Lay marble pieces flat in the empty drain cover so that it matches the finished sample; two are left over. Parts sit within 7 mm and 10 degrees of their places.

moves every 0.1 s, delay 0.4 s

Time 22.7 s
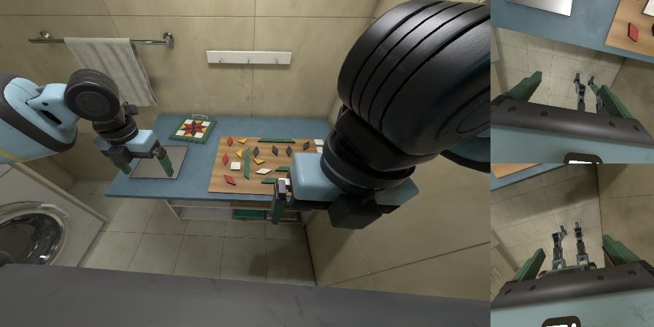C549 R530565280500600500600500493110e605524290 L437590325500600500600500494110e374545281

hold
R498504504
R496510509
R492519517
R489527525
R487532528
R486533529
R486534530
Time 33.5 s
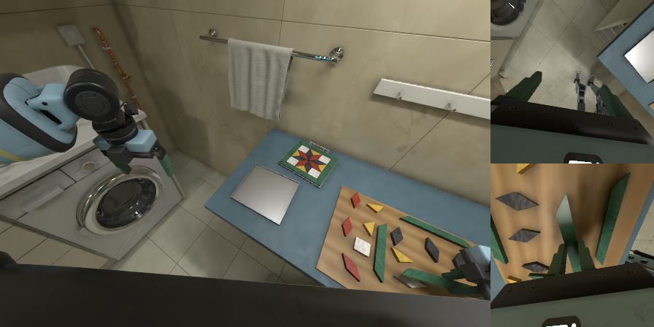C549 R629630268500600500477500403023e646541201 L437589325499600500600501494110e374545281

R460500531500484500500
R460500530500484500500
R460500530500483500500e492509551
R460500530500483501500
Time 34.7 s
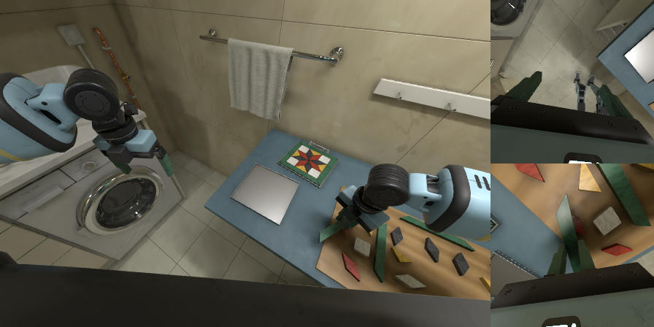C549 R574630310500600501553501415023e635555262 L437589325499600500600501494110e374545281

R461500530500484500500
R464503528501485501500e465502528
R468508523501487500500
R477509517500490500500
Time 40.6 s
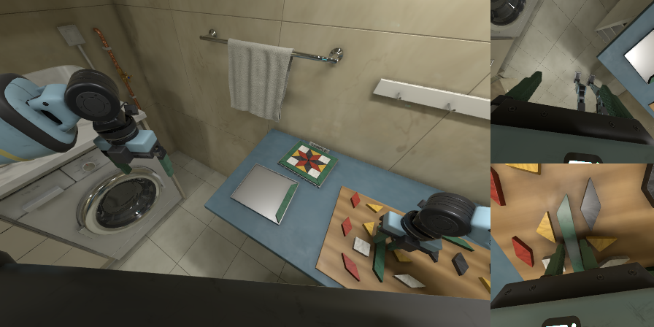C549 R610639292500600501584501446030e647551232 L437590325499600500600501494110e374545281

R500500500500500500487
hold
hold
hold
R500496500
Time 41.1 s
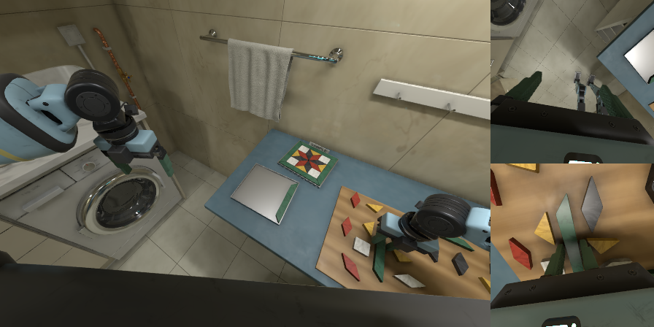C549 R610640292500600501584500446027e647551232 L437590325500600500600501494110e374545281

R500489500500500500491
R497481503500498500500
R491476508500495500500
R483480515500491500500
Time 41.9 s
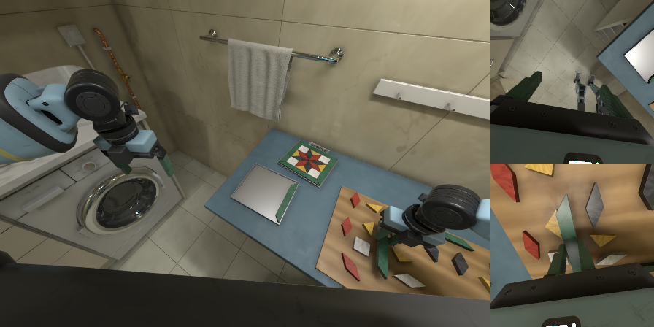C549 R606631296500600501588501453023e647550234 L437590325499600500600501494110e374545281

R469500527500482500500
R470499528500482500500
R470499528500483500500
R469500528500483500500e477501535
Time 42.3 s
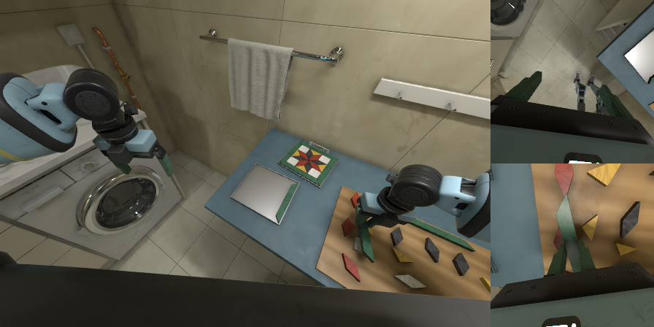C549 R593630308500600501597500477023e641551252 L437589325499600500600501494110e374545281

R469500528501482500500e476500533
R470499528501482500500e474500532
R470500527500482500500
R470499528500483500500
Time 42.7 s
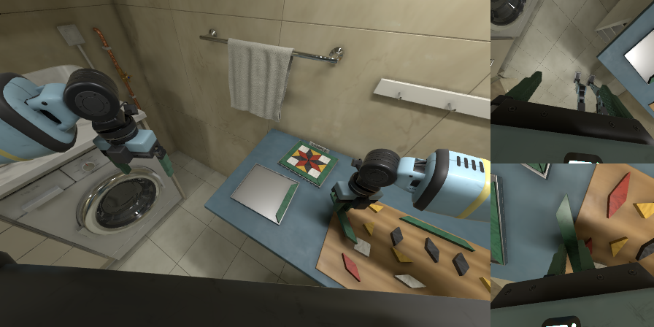C549 R579630320500600500600500504023e632553268 L437589325499600500600501494110e374545281

R469499528500483500500
R470500528500482500500
R470500527500482500500
R469499528501483500500
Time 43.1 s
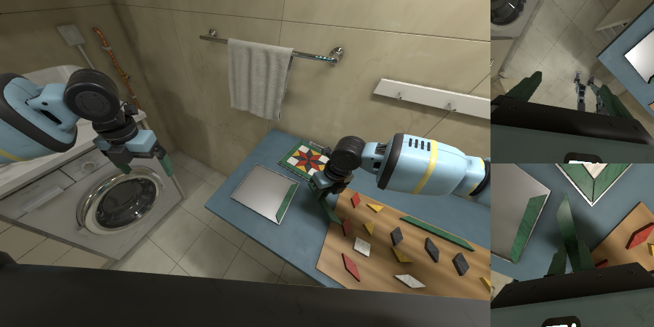C549 R566630332500600500595500531023e620554281 L437589325499600500600501494110e374545281

R469499528501483499500
R470500528500483499500
R470499528500482500500e459500517
R471501526501483500500e459501514
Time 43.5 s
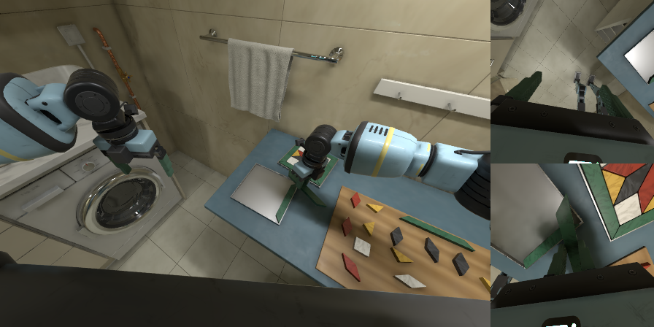C549 R551630346500600500581500559023e606556292 L437589325499600500600501494110e374545281

R474505524501485500500e458505511
R479509519500488500500
R486509514501491500500
R492506508501495500500
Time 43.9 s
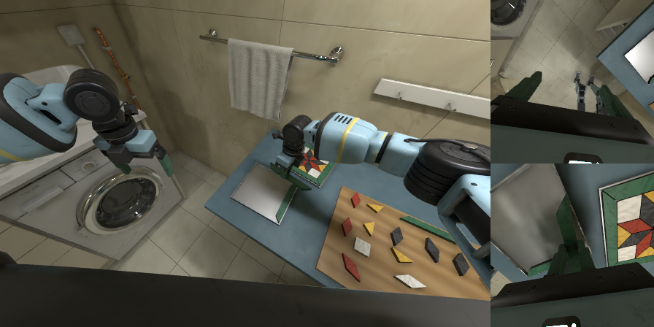C549 R538630358500600500563500578023e588557299 L437589325499600500600501494110e374545281

R498502503
hold
hold
hold
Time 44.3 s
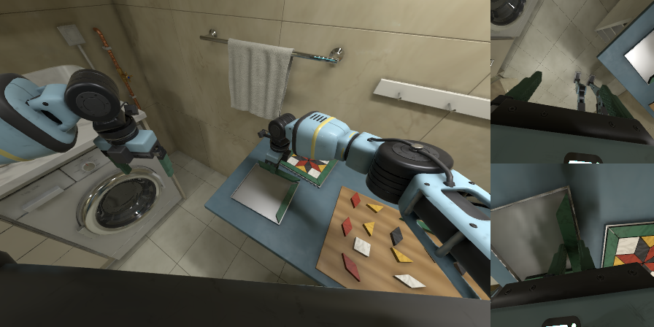C549 R532634363500600501554500584023e575560301 L437590325499600500600501494110e374545281

hold
R499504500
R499508499
R499508499500499499500
R500506500
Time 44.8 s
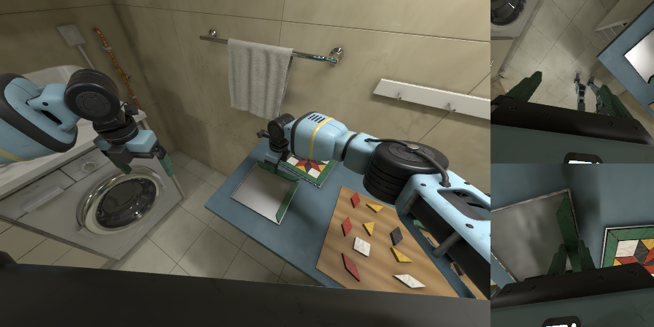C549 R532634363500600501554500584023e575560301 L437590325500600500600501494110e374545281

R500507500
R501507501
R501505501
R500503500
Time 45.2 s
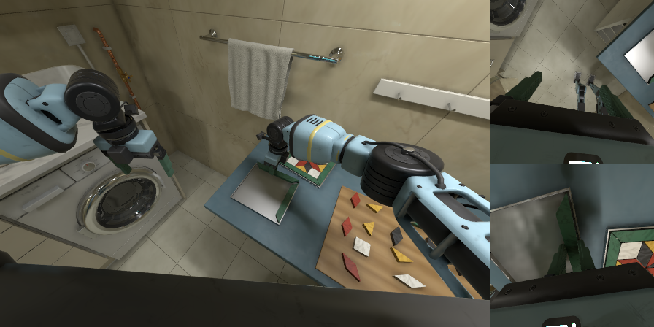C549 R532637363501600501553499585023e573562301 L437590325500600500600501494110e374545281

R500502500
hold
hold
hold
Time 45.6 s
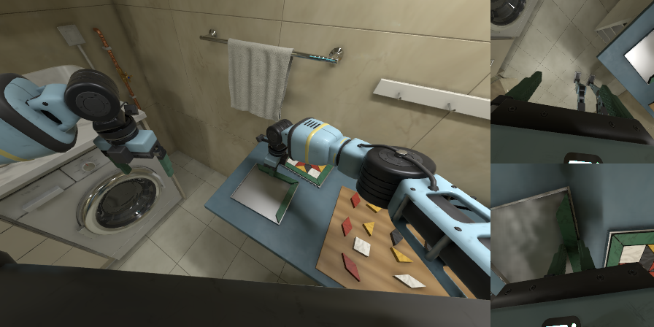C549 R532640363501600501553499585023e572563301 L437590325499600500600501494110e374545281

R500500499500500500510
R500500499500500500503
R500496500
R500490501
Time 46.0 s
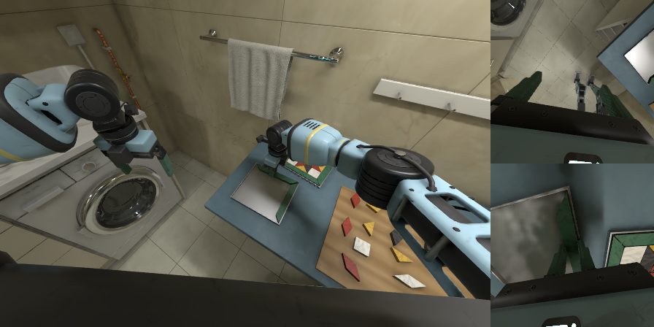C549 R532640363501600501553499585023e572564301 L437590325500600500600501494110e374545281

R505483498
R513478493
R525480489
R537489483499501501500e546488491
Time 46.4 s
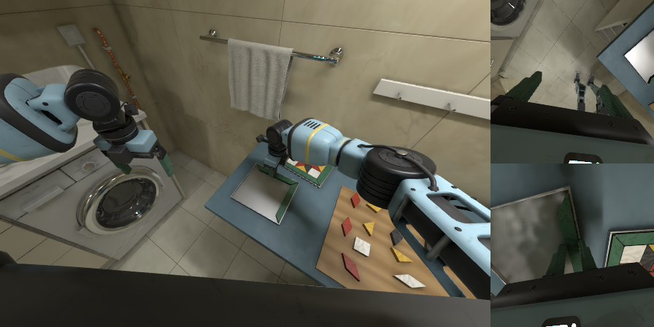C549 R532637363501600501553499585026e573563301 L437590325500600500600500494110e374545281

R544496480e549491487
R545499478e548494483
R544500478e545496480
R545500479e541496478
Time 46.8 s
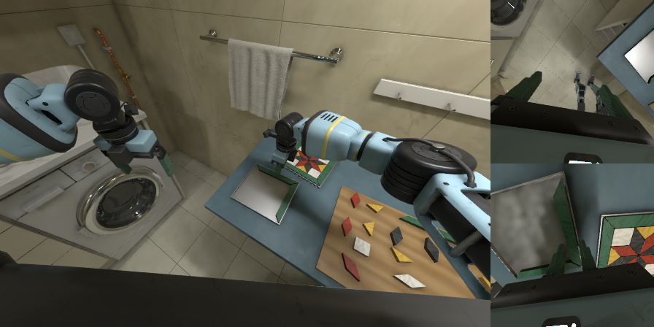C549 R545630357500600501554499584026e589557299 L437590325500600500600500494110e374545281

R545501479e539496476
R545500479e536496475
R545501478e534497473
R545500479500501500500e532496471
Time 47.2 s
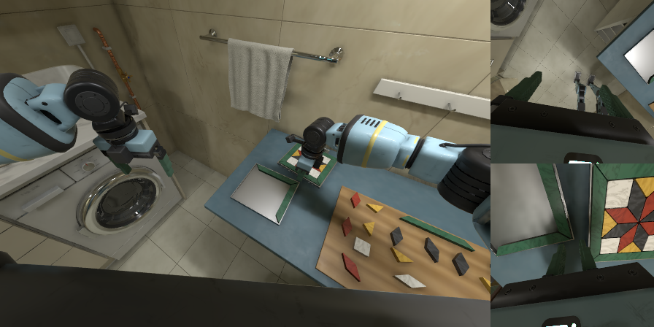C549 R565630348500600501554499584026e609555290 L437590325500600500600500494110e374545281

R544501478e529496471
R544500479
R545499479
R545500479
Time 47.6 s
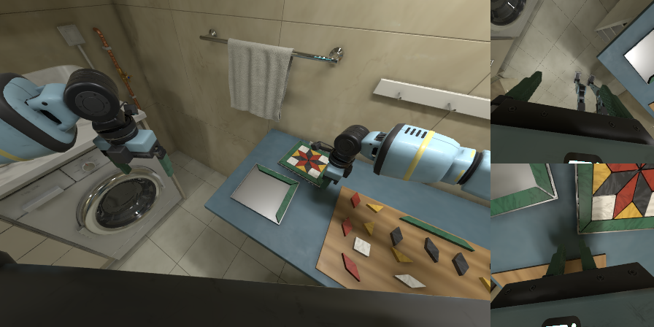C549 R582630340500600501554499584026e624553278 L437590325500600500600500494110e374545281

R545500479499501500500
R544500479
R545500479
R545500478e514494470
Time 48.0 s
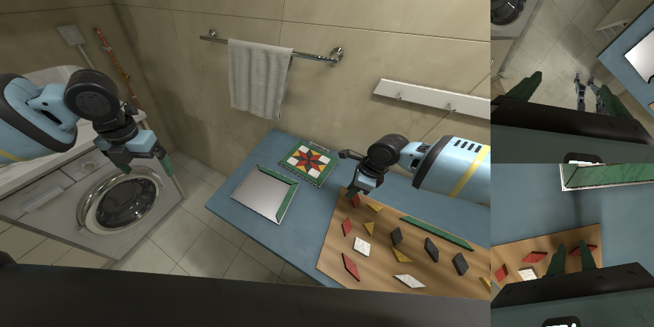C549 R602630330500600501555499584026e635552264 L437590325500600500600500494110e374545281

R545500478e512493471
R545500479500501500500
R545500479
R544500479
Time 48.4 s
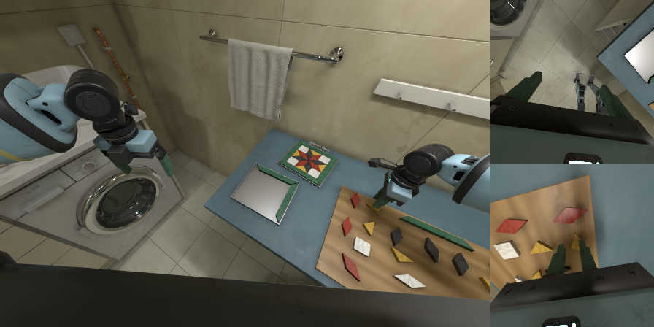C549 R624630320500600501555500583026e642550250 L437590325500600500600500494110e374545281

R542501480
R539502482
R532504485
R522506489
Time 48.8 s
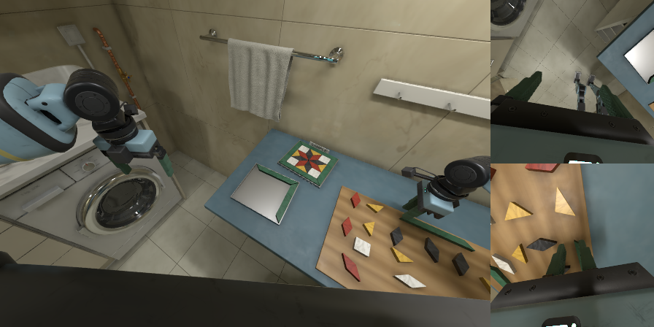C549 R642630311500600501556500583026e646549238 L437589325500600500600500494110e374545281

R512506495
R505503498
hold
hold
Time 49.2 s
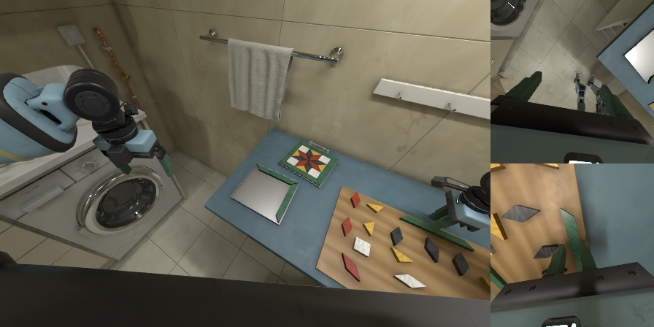C549 R656632305500600501556500583026e647549233 L437589325500600500600500494110e374545281

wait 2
R501507500500500500508
R503514500500499500500
R502515500
R501512500
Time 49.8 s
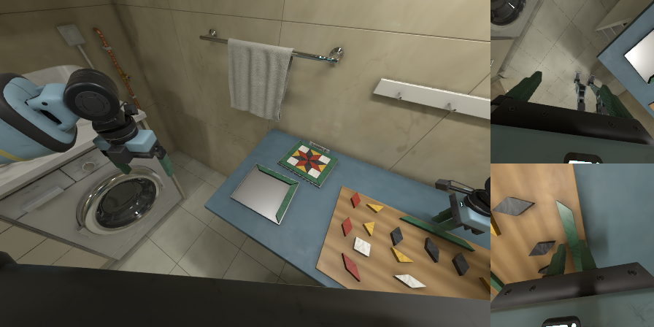C549 R657632304500600501556500583026e647549233 L437589325500600500600501494110e374545281

R500508500
R500505500
hold
hold
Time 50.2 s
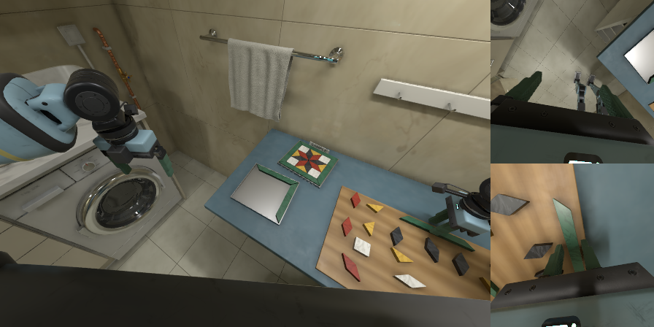C549 R658638304500600500555500583034e647550235 L437589325499600500600501494110e374545281

hold
R500500500500500500483
hold
hold
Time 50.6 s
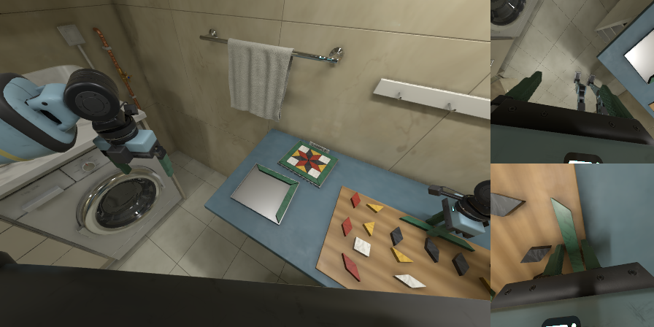C549 R658639304500600501555500583034e646551235 L437589325500600500600501494110e374545281

hold
R500496500
R500489500500500500491
R495481501
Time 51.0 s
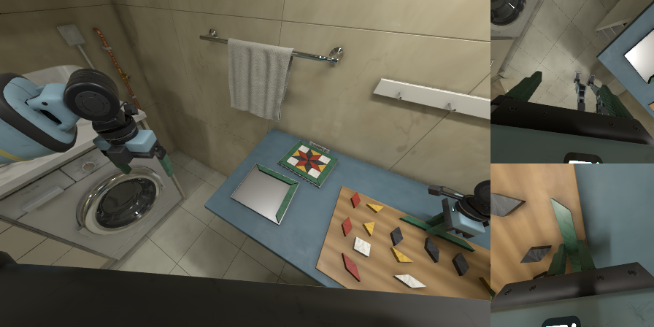C549 R658639304500600501555500583023e647551235 L437589325500600500600501494110e374545281

R485476502
R472480504
R460490506
R453497507e499497508
R450499507
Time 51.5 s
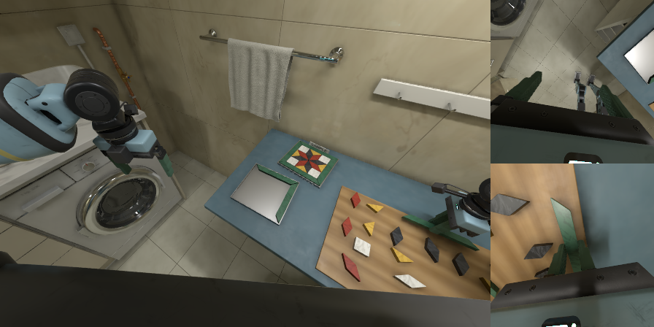C549 R655632305500600501555499583023e647549232 L437589325499600500600501494110e374545281

R449499507
R450500507
R450500507500499500500
R450500507
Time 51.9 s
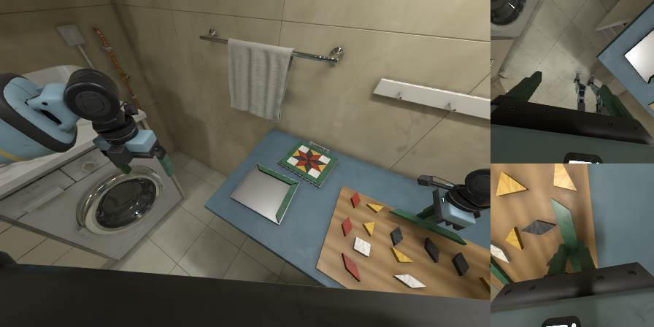C549 R635629307500600501555499583023e647548235 L437589325499600500600501494110e374545281

R450500507
R450500507e490502528
R451500507e488501530
R451499507e485503531
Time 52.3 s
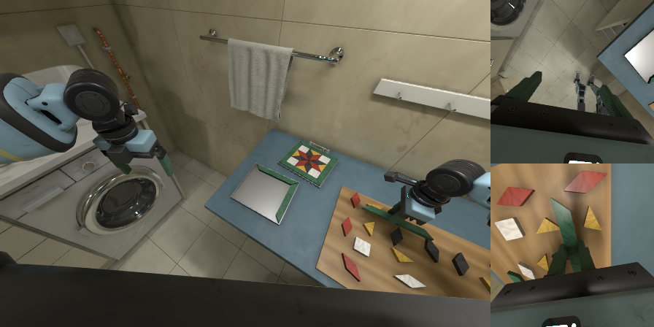C549 R613630310500600501555499584023e644550244 L437589325499600500600501494110e374545281

R450499507e483504532
R450500507e480505533
R450500507501499501500e477507533
R450499508e475505533
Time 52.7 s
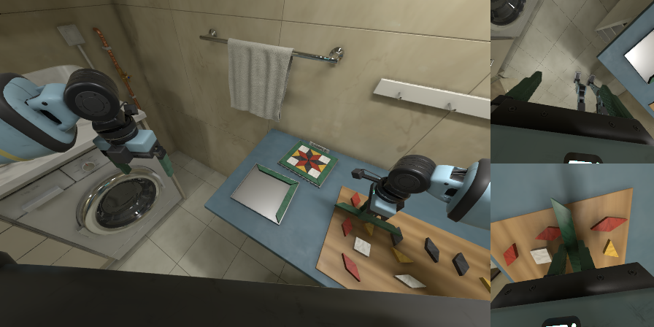C549 R591630314500600500555500584023e639551257 L437590325499600500600501494110e374545281

R450500507e471505534
R451499507500500500500
R450499507
R450500507
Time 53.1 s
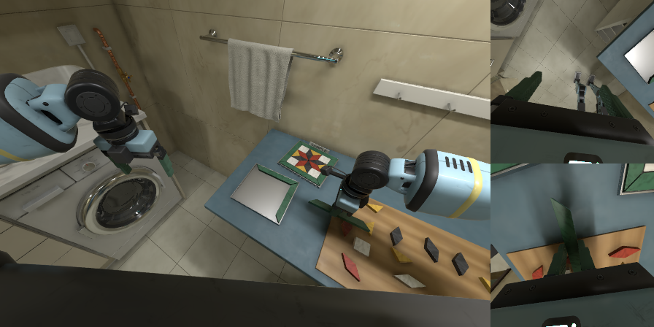C549 R569630317500600501554500584023e629554272 L437590325499600500600501494110e374545281

R450500507
R451499507e460503525
R451499507500499500500e458501523
R450500507e456503520
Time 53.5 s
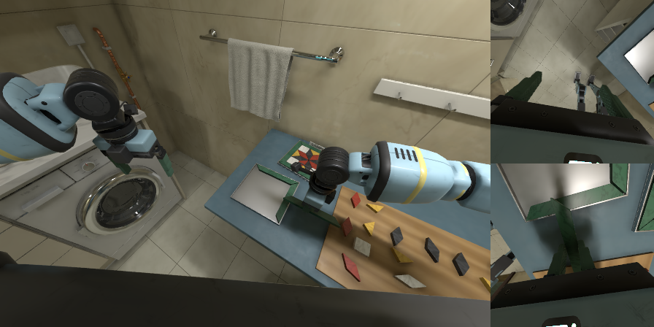C549 R547629320500600501554500584023e614557286 L437589325499600500600501494110e374545281

R452502506e457506516
R457506506e460507511
R465509505
R476509503
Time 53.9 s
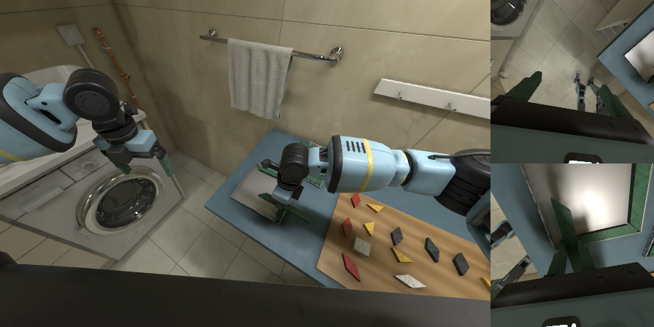C549 R525629323500600500553500585023e596558296 L437589325499600500600501494110e374545281

R487507501
hold
hold
hold
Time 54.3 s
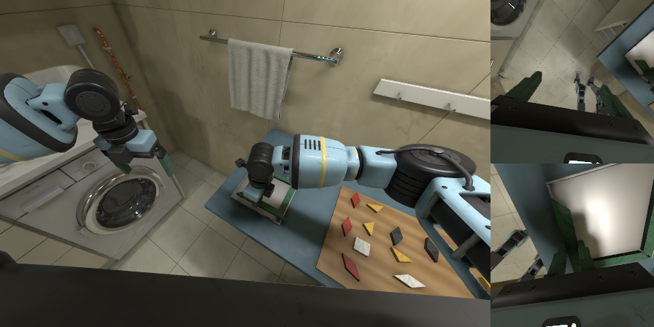C549 R510633325500600500553500585023e581562300 L437590325499600500600501494110e374545281

hold
hold
R500504503
R500509504
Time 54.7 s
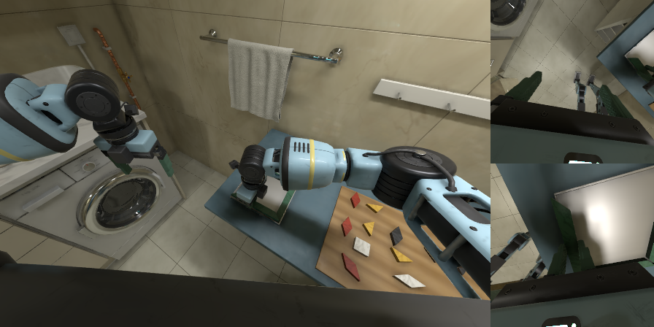C549 R508634325500600500553500585023e580563300 L437590325499600500600501494110e374545281

R500509502500501501500
R500507501
R501506500501500500500
R501506499
R500505498
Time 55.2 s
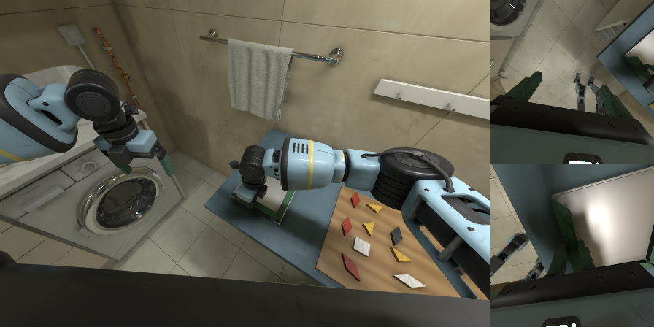C549 R508637326499600500554500584023e579564299 L437590325500600500600501494110e374545281

R500504499
R499502499
hold
hold
